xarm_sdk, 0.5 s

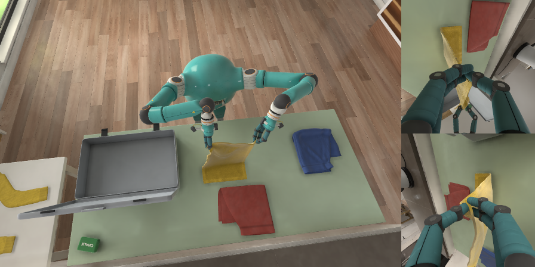R 519 -94 304, 51 0 -86, -86 1 -51, 0, tips 0 -6 142, 12 6 144, -12 8 145. L 521 160 302, 47 -41 -78, 86 0 51, 0, tips 0 3 142, 12 1 142, -12 -9 146. Base. Camera 876 -189 1269, -41 6 -91, 13 99 0
right.set_servo_cartesian([519.2, -94.4, 303.8, -149.2, 0.1, -90.5])
right.set_gripper_position(0)
right.move_thumb(0.0, -5.7, 142.1)
right.move_index(11.5, 5.7, 143.7)
right.move_middle(-11.5, 8.3, 145.1)
left.set_servo_cartesian([521.0, 160.4, 302.2, 146.7, 20.4, 76.9])
left.set_gripper_position(0)
left.move_thumb(0.0, 2.7, 141.7)
left.move_index(11.5, 1.2, 142.1)
left.move_middle(-11.5, -9.3, 145.6)
base.move(0.0, 0.0, 0.0)

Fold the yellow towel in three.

right.set_servo_cartesian([493.0, -94.3, 278.6, -153.3, 0.2, -90.4])
right.move_thumb(0.0, 13.9, 130.1)
right.move_index(11.5, -8.3, 136.6)
right.move_middle(-11.5, -8.9, 136.7)
left.set_servo_cartesian([494.4, 159.5, 278.2, 150.6, 21.7, 78.3])
left.move_thumb(0.0, -14.9, 131.2)
left.move_index(11.5, 10.2, 136.8)
left.move_middle(-11.5, 11.5, 135.4)
base.move(0.0, 0.1, 0.0)
